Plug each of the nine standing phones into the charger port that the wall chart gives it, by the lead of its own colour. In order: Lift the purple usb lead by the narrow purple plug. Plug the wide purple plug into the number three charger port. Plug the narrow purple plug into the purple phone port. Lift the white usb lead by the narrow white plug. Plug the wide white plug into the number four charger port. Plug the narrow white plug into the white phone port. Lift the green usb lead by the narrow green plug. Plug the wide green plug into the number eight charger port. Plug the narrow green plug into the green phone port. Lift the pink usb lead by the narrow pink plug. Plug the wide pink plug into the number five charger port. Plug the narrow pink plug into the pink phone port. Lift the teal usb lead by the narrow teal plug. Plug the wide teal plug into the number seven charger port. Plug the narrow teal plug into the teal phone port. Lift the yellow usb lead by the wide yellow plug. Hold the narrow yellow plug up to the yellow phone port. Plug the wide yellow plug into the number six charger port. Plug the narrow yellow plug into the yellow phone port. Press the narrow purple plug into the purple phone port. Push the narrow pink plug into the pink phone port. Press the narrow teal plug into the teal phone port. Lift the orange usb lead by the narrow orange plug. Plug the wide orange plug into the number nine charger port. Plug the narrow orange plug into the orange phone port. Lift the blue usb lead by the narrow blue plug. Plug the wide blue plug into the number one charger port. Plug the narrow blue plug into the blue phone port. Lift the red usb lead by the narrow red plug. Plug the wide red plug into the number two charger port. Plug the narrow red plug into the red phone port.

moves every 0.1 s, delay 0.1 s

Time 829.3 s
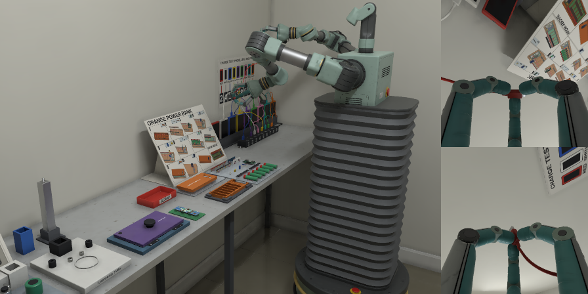C517 R549516819405497530474560424010t500491631i514506632m486506632e653527849 L516597763414547519530577444015t500516632i514493632m486493632e535534701

R488461462541514503500 L528537522534494492500e490576504
R486465457540517502500 L532534525535495492500e495588501
R485467454538519501500 L535531528536497492500e502594499
R484471450537521499500 L538528530537498492500e511598498
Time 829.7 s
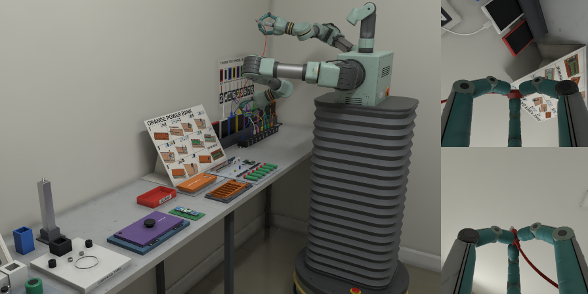C517 R545502807411477540463587467010t500491631i514506632m486506632e638515836 L526611772417546532542589481015t500516632i514493632m486493632e533562702

R485474449535523498500 L538524530536499493500e518589499
R487480455529521498500t500512491m524488477 L534518526531500494500e521573500
R491486465522517499500 L527512521524501495500t500493495i492505494m507506495e519552500
R496492480513510499500 L518506514515502497500t500498498i497502498m503502498e512529500
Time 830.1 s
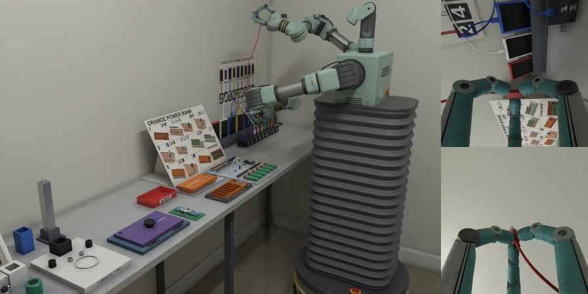C517 R539493790422461549463592514010t500491631i514505632m486506632e623507818 L537619782420538547550584518015t500516632i514493632m486493632e540590702

R499496491 Lt500501500i501500500m499500500
Lt500502500i502499500m498499500
Lt500504500i503498500m497498500
R502499500 Lt500505500i504497500m497498500
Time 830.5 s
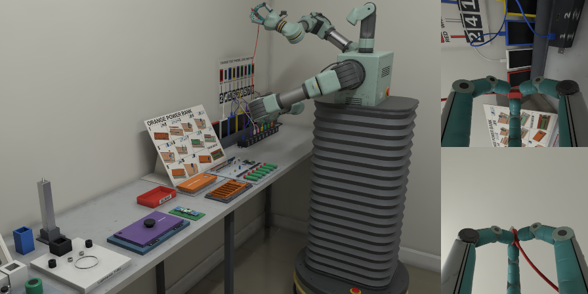C517 R538492787425458550465591524010t500491631i514505632m486506632e621506815 L541620785422534552553581525019t500518632i515493632m485492632e541593702

Lt500507500i507495500m493495500
Li506496501
Li504497501
Lt500502501m498499501
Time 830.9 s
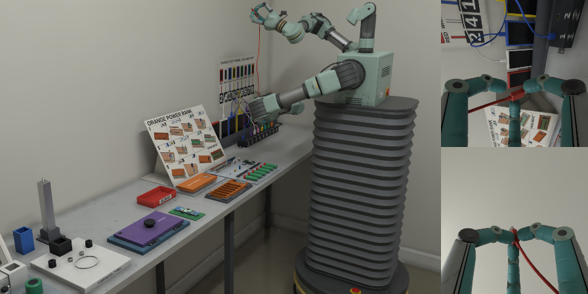C517 R538492787424458550465591523010t500491631i514505632m486506632e621506815 L541620785422534552553581525033t500525632i521489632m479488632e541593702

hold
hold
hold
hold
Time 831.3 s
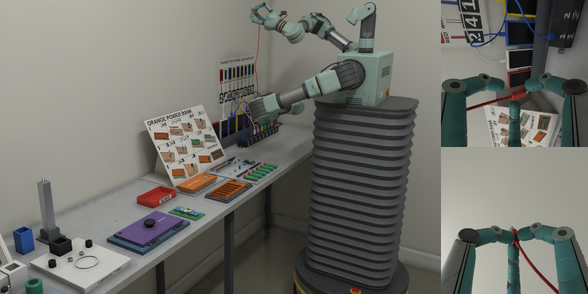C517 R538492787424458550465591523010t500491631i514505632m486506632e621506815 L541620785422535552553581525036t500526633i522488632m477487633e541593702

hold
hold
hold
L507498496
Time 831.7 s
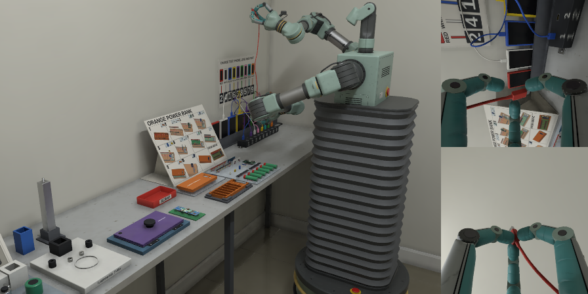C517 R538492787424458550465591523010t500491631i514505632m486506632e621506815 L541620785422534552553581525036t500526633i522488632m477487633e541593702

L512496493e507515497
Rt500512492i476488477m525488476 L520492488496501500500e512526493
L524487484490503499500e515530494
L524482485480507498500e510517501
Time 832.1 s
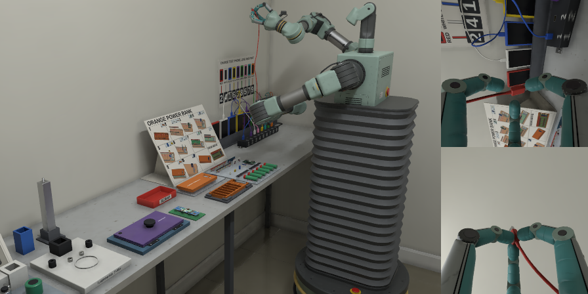C517 R538492787424458550465591523010t500491632i514505632m487506632e621506815 L545619782422536552553582522036t500526633i522488632m477487633e545601700

L519479488473510497500e505504509
L514478492469513496500e500492515
L511479495469515496500i500499500e492477517
L509481496474514496500e484459516
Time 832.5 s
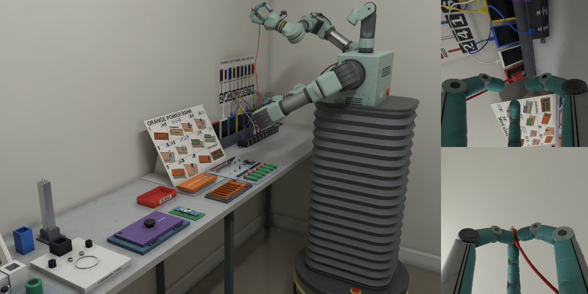C517 R538492787424458550465591523010t500491632i514505632m487506632e621506815 L551613778430555547557582489036t500526633i522488632m477487633e545600703

L507484496479512496500e480450512
L506489496486507497500e485461507
Le493481503
hold
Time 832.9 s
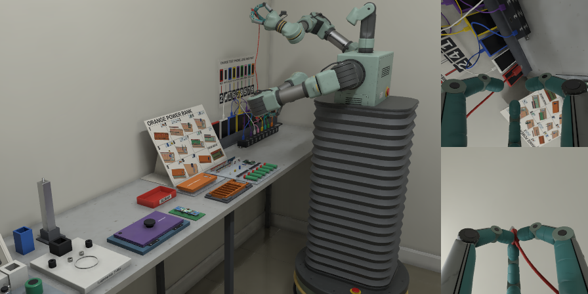C517 R538492787424458550465591523010t500491632i514505632m487506632e621506815 L553609776438567541556574463036t500526633i522487633m477487633e540585707

hold
hold
hold
hold
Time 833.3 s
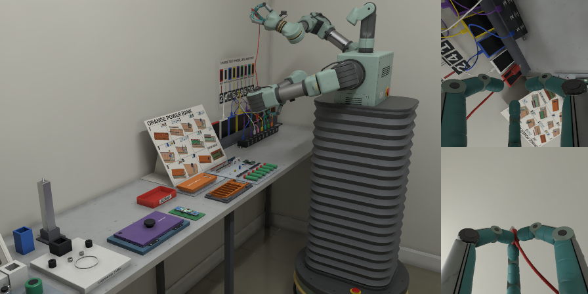C517 R538492787424458550465591523010t500491632i514505632m487506632e621506815 L553609776439568540557573462036t500526633i522487633m477487633e540585707

L497506504500505501500e508528490
L492514507501509503500e514547480
L488520508501513505500e515551472
L487520508501513506500
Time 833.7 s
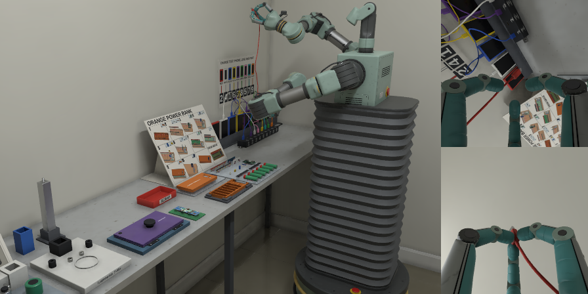C517 R538492787424458550465591523010t500491632i514505632m487506632e621506815 L551613779441567545552574458036t500526633i522487633m477487633e543597702

Rt500511493 L488519510501514507500
L489518510502513507500
L493512507502510505500
hold
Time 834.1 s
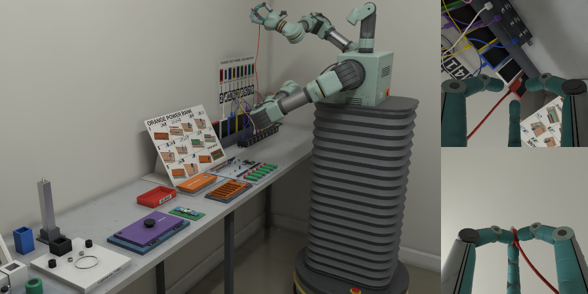C517 R538492787424458550465591523010t500491632i514505632m487506632e621506815 L546620782444562555540579452036t500526633i522487633m477487633e543601693

L500500501500502501500
hold
hold
hold
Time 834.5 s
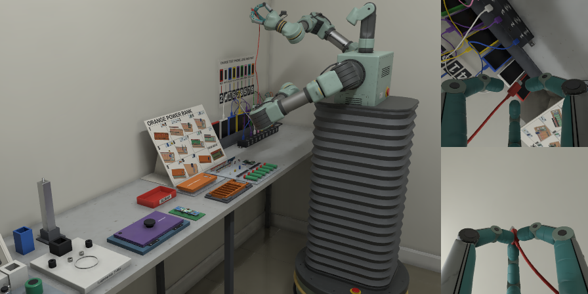C517 R538492787424458550465591523010t500491632i514505632m487506632e621506815 L546620783444561556538579452036t500526633i522487633m477487633e542600693

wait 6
L498500501499502494500t500498499i499501499m502501499
L495500503498503489500t500495498i495503497m506503497
L495499503498502490500t500495500i496503500m505502500
hold
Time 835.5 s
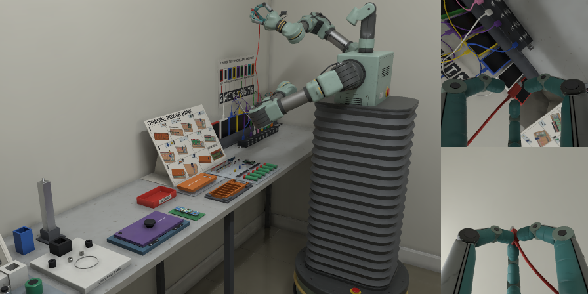C517 R538492787424458550465591523010t500491632i514505632m487506632e621506815 L545621783451567556544574449028t500523632i519489631m481489631e540597691

Lt500497501i498502502m503501502
Lt500497500i497502501m504502500
Lt500496500i496502500m503502500
Lt500499499i498501499m502502499
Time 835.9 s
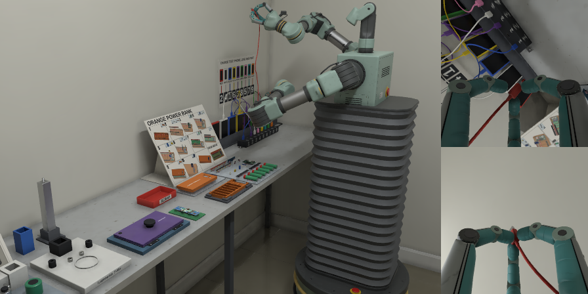C517 R538492787424458550465591523010t500491632i514505632m487506632e621506815 L545621784452568556545573449021t500519633i516491633m485491633e540597691

Lt500496497i493504496m507504496
Ri475489476m525488475 Lt500499499i498501499m502501499
Lt500496498i494503496m506503496
Lt500494497i491505494m509505494
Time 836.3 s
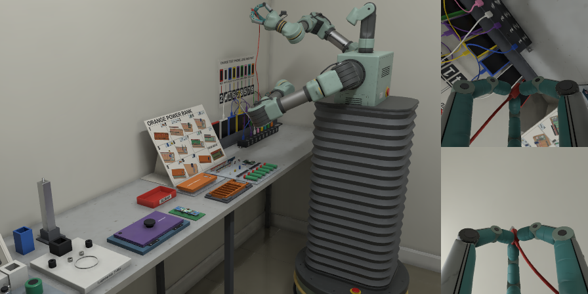C517 R538492787424458550465591523010t500491632i514505632m486506632e621506815 L545621784452568556545573449014t500516631i513493631m487493631e540597691

Lt500500502i501499502m498498502
Lt500502503i502497503m497497503
Lt500504504i503496504m496496503
Lt500502501i502497502
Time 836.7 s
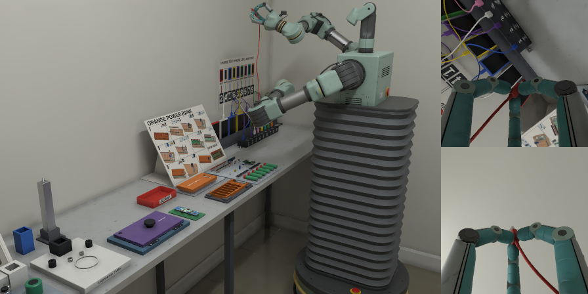C517 R538492787424458550465591523010t500491632i514505632m486506632e621506815 L545621784452568556545573449017t500516633i514492633m486492633e540597691

Li501499500m499500500
Li500500499m501500499
Li499501499
hold
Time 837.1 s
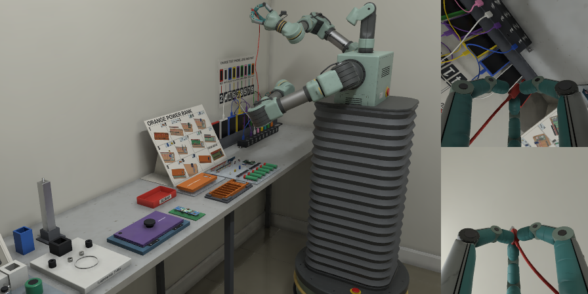C517 R538492787424458550465591523010t500491632i514505632m486506632e621506815 L545621784452568556545573449018t500517633i515491633m485491633e540597691

hold
Lm500501500
hold
hold
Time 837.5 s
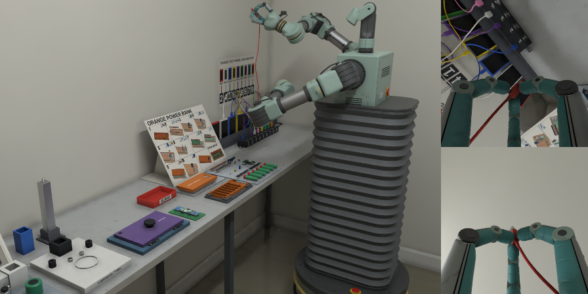C517 R538492787424458550465591523010t500491632i514505632m486506632e621506815 L545621784452568556545573449017t500517633i514492633m485492632e540597691

Rt500511494m525488474 L501498500
L500498501
hold
hold
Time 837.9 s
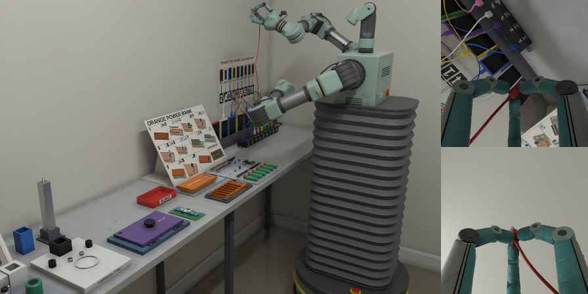C517 R538492787424458550465591523010t500491632i514505632m486506632e621506815 L544621784452568556545573449017t500517633i514492633m485492632e540597691

hold
Lt500496500i496502500m503502500
Lt500495500m504502500
Lt500495500i495503500m504502500
Lt500495500i500500499m500499500
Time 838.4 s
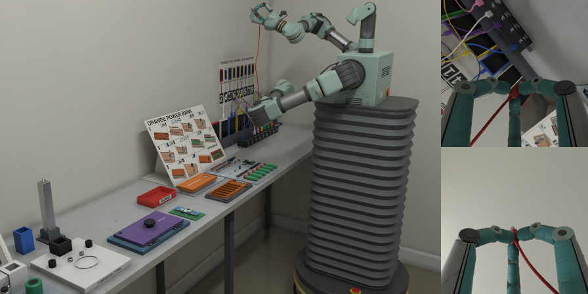C517 R538492787424458550465591523010t500491632i514505632m486506632e621506815 L544620784452568556545574449012t500513633i513493633m487493633e540597691

Lt500500499i498501499m502500499
Lt500494495i489505492m511506492
Lt500489491i481510484m519511484
Lt500484487i476513477m524513478
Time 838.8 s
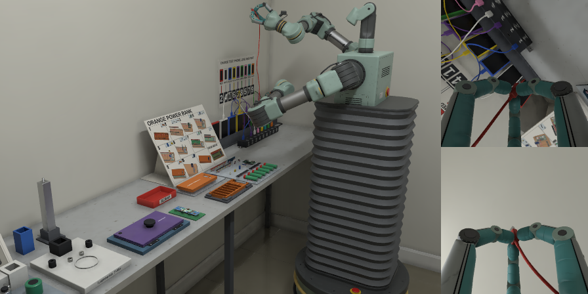C517 R538492787424458550465591523010t500491632i514505632m486506632e621506815 L544620784452568556545573449008t500510631i511495632m488494632e540597691

Lt500485489i477511479m523511480
Lt500486489
hold
Lm523511479
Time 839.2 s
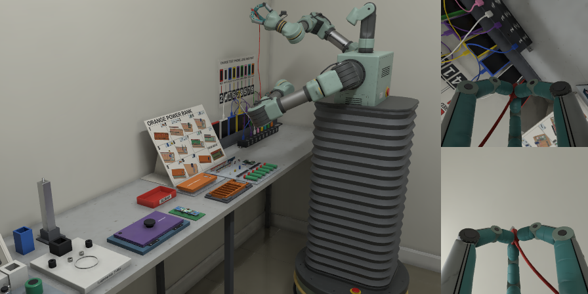C517 R538492787424458550465591523010t500491632i514505632m486506632e621506815 L544620784452568556545573449007t500509631i511495632m488495632e540597691

hold
hold
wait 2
R509501511497499500500
R518505524493498499500
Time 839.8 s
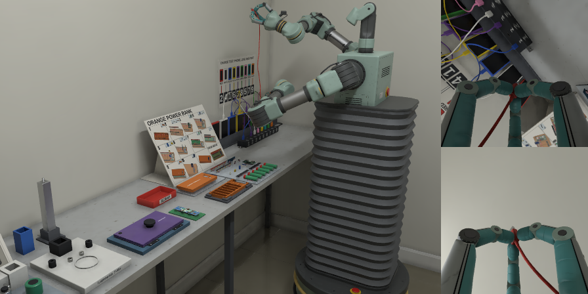C517 R538492787424458550465591523010t500491632i514505632m486506632e621506816 L544621784452568556545573449007t500509631i511495632m488494632e540597691

R529513543486496499500
R536522554479494499500 L502498500
R539532559472492500500e544527555 L500497498499499500500
R538540557467492501500 L497496494499498500500
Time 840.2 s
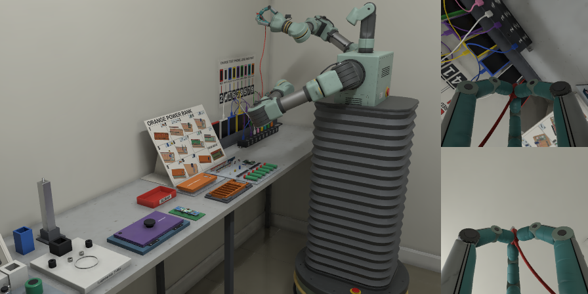C517 R549500804420471553465594499009t500491633i513505632m487505632e633513832 L544620784452568556545573449007t500509631i511495632m488494632e540597691

R533548551463493502500 L491494488499495499500
R528554544459495503500 L487492482499493499500
R522558536457497504500 L483490478499491498500
R518560529456499505500e525539525 L481490476498490498500
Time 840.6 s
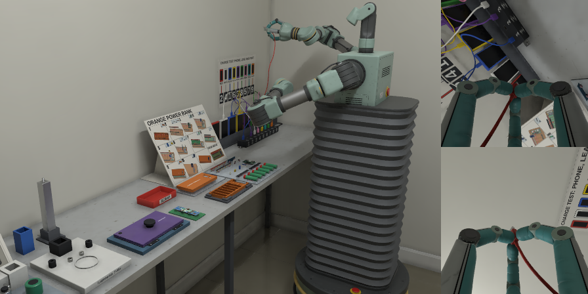C517 R559519821417494555463581454008t500491633i513504632m487504631e647527846 L540618779449569551549572451007t500509631i511495632m488494632e539595688

R514561523456501505500 L481490476498490498500t500487490i477512477m524511478
R511561519456503505500m524490477 L481490477498490499500
R508562514456506505500 L482491480498491498500
R505563511456508505500 L482492482498492498500
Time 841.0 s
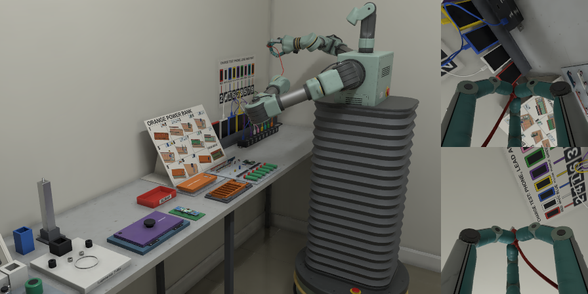C517 R563542829418518554457543421007t500492632i513504631m487504631e653539852 L533616771445572543556570456007t500509631i511495632m488494632e537591684

R503563508457511505500 L484493486498493498500
R501563505457513505500 L487494490498495498500
R499562501458516505500 L490495495498497498500
R497561497459518504500 L492497498498498498500
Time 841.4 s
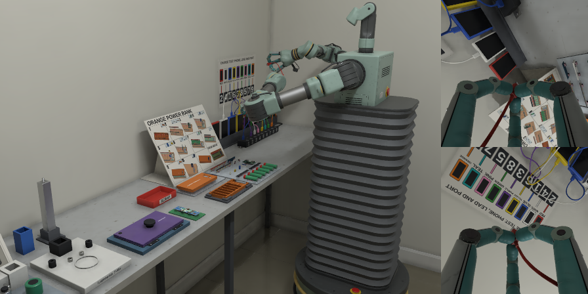C517 R564565831424540551443496418007t500492632i513503631m487503630e654551854 L528614767444574538561567458007t500509631i511495632m488494632e535588682

R493561492460520504500 L493498502499499498500
R491560488461521504500i476491478m524492478 L493498504499500498500
R489560484462524504500 L492498505498500497500
R488560482464525504500 L490498506498500497500
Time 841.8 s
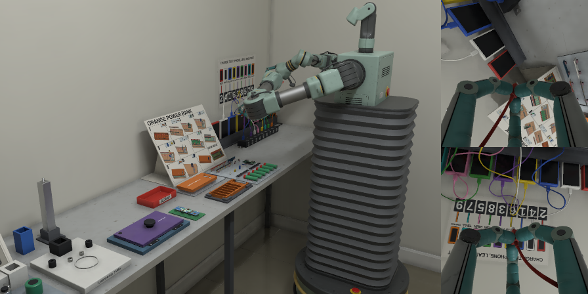C517 R561588828433560545427459446007t500492632i513503631m487503630e648562852 L525614768446576536563565457007t500509631i511495632m488494632e535587683

R487561481465528503500t500515486i475490480m524490481 L489498507498500496500
R486562480466529502500 L488498508498500496500
R485563479468531502500 L486498509497500496500
R484565480469532501500 L484498511497500495500t500488491i476511477m524510478
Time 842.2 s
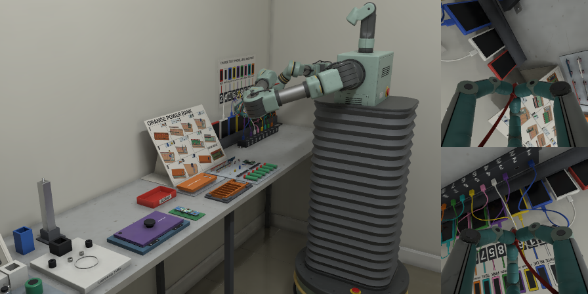C517 R556610821446575538418443495007t500492632i513504632m487503631e639574846 L520614771450580533566560456007t500509631i511495632m488494632e534585686

R484567481472532501500 L481498513496501494500
R484567483475530500500 L477498515496501493500
R486563487482523500500 L473497518495501492500
R487557493488516500500 L470498520494500491500
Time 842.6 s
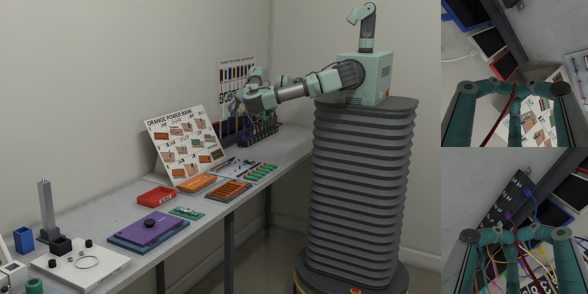C517 R550635815458586530425449541007t500492632i513504632m487504631e633588837 L512614776457585529571552452007t500509631i511495632m488494632e534582691

R485545502494509500500 L471497519494501491500
R481533510 L475498517495501492500
R476522515 L483497511
R475517517 L492498505499500498500
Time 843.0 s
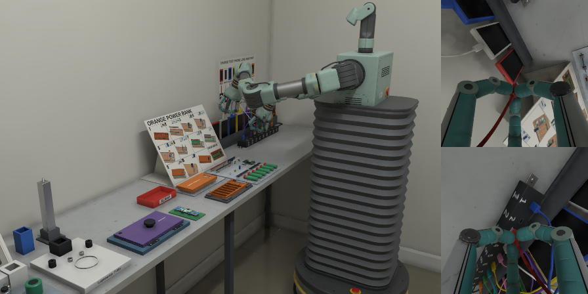C517 R543649818461587529428451550007t500492632i513504632m487504631e630595832 L503614783466591523575541448007t500509631i511495632m488494632e535577701

R477511515 L498498501t500485488i476513478m524513478
R482507512
R489502507
hold
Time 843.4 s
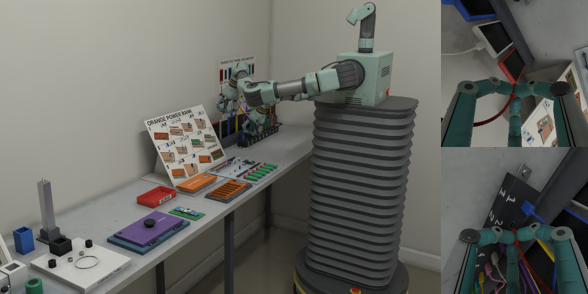C517 R536653823461587529428451550007t500492632i513504632m487504631e626596828 L502614783466591523575541448007t500509631i511495633m488494633e535577702

hold
hold
hold
hold
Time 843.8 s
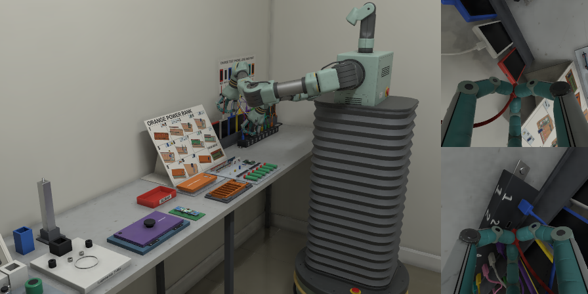C517 R536653823461587529428451549008t500492632i513504632m487504632e626596828 L502614783466591523575541448007t500509631i511495633m488494633e535577702

R501501499497499496500e494494498
R501503500494498493500
R500504500494498493500t500516486i474488478m526489479
R501504499
R501504499
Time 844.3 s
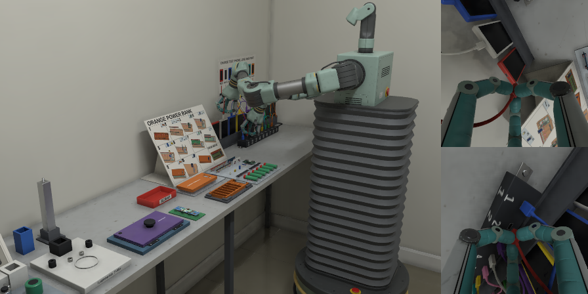C517 R536654823466591523424459551008t500492632i513504633m487504632e624594828 L502614783466591523575541448007t500509631i511495633m488494633e535577702

R501503500
hold
R501501500
hold
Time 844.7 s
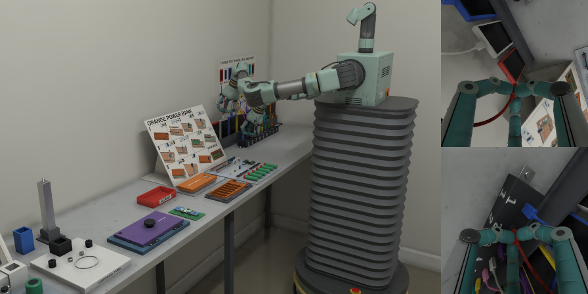C517 R536655823466591523424459551008t500492632i513504633m487504632e624594827 L502614783466591523575541448007t500509631i511495633m488494633e535577702

hold
R501499500
R501497500
R501496499
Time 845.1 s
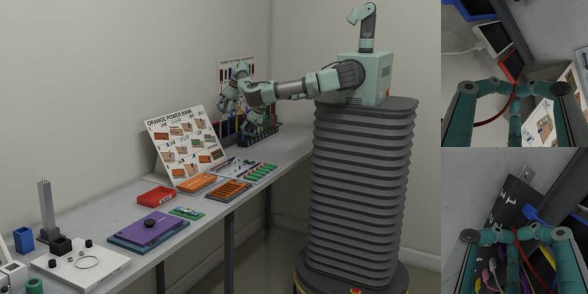C517 R536655823466591523424459551008t500492633i513504633m487504633e624594827 L502614783466591523575541448007t500509631i511495633m488494633e536577702

hold
R501498498
R501500499t500517485i473488476m526488477
hold
hold
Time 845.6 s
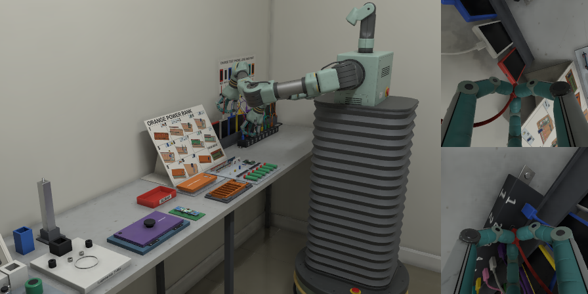C517 R536655822466591523424459551008t500491633i513504634m487504633e624594827 L502614783466591523575541448007t500509631i511495633m488494633e535577702

R501500499
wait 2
R501502499
R502503499
R502505499
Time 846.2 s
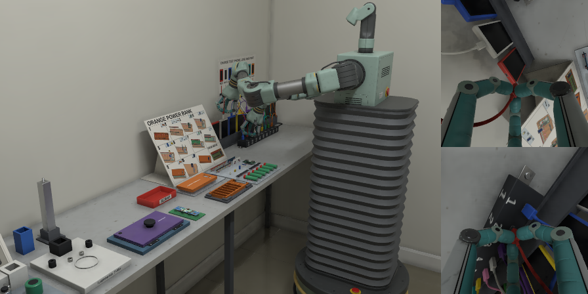C517 R536655822466591523424459551008t500491633i513504634m487504633e624594827 L502614783466591523575541448007t500509631i511495633m488494633e535577702

R502506499
hold
hold
hold
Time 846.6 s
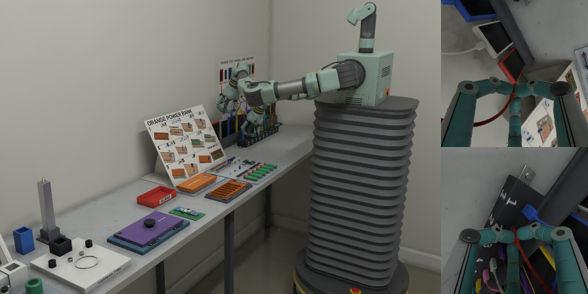C517 R536655822466591523424459551009t500492633i514504634m487505633e624594827 L502614783466591523575541448007t500509631i511495633m488494633e535577702

R503508498
R503510498
R504513498
R504515498
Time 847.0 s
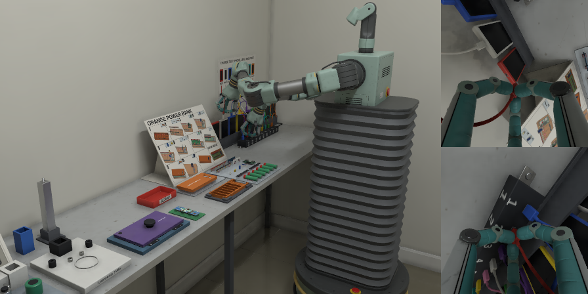C517 R536656822465591523424458550009t500492633i514505634m487505633e624595827 L502614783466591523575541448007t500509631i511495633m488494633e536577702

hold
hold
hold
R504514497
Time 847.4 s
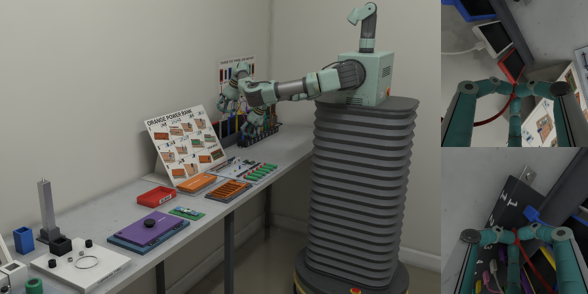C517 R536656822465591524425458550009t500492633i514505634m487506633e624595827 L502614783466591523575541448007t500509631i511495633m488494633e536577702

R504514497
R504512497
hold
R504512497
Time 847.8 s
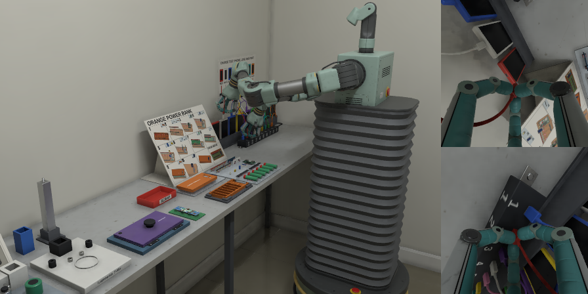C517 R536657822465591523425458550009t500493632i514506634m486506633e624596827 L502614783466591523575541448007t500509631i511495633m488494633e536577702

hold
hold
R503508497
R503504498
R502500498
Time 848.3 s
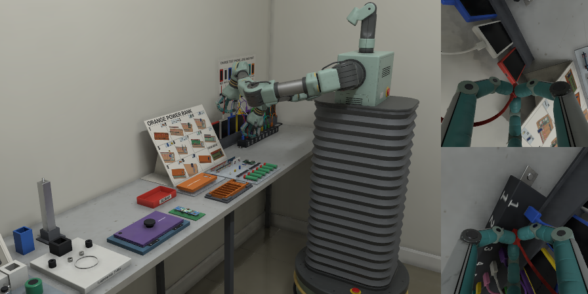C517 R536657822465591523424458550009t500493633i514506634m486506633e624595827 L502614783466591523575541448007t500509631i511495633m488494633e536577702

R502496499
R501496499
Ri472486474m528486475
hold
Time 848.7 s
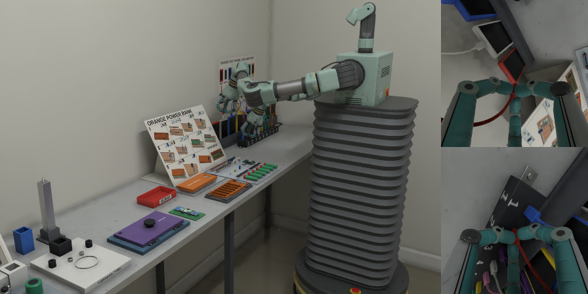C517 R536656822466591523424459551008t500493632i513505635m486505634e624595827 L502614783466591523575541448007t500509631i511495633m488494633e535577702

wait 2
Rt500517485
Rt500511489i478490480m522490481
Rt500499496i491497491m510497492
Rt500491500i501503497m500503497
Rt500490501i502505498m499504498
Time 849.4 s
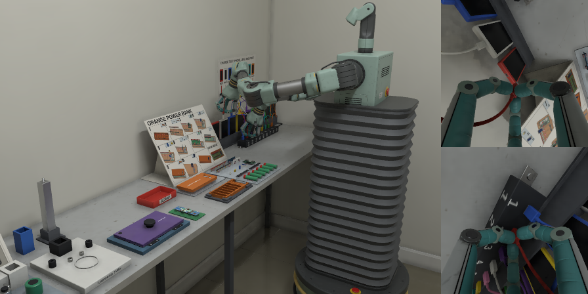C517 R536656822466591523424459551009t500491631i514504634m486505634e624595827 L502614783466591523575541448007t500509631i511495633m488494633e535577702

Rt500491502m499505498
Rt500496501i502505499m499504499
Rt500499500
R501497499t500497500i505505500m496504500
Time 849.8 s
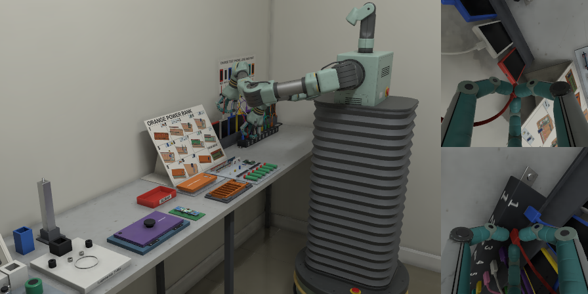C517 R536656822466591523424459551019t500482633i514508632m485509632e624595827 L502614783466591523575541448007t500509631i511495633m488494633e535577702

R502494499t500496500i507505500m495504500
R504490497i507505501m494504500
R513482492i506504501
R524475485t500498500i505503502m496502501
